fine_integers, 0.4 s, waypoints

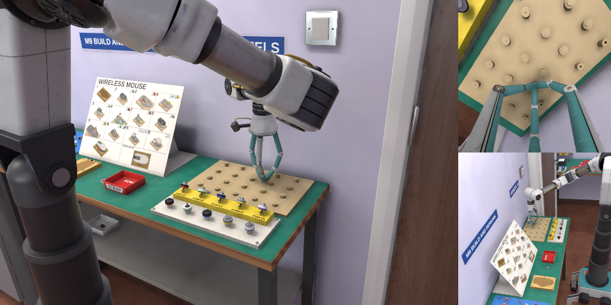R 584 -112 25, 0 0 -100, 97 25 0, 0, tips 0 -4 199, 7 4 199, -6 3 199. Camera -268 -622 545, 73 55 -40, 58 -81 -5
58419,-11183,2487,19156,24842,1,0,0,-379,19905,659,385,19906,-570,347,19944

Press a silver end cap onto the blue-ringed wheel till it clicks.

57314,-11358,4987,19197,24850,37,473,0,714,19510,-739,-414,19306,926,-549,19340
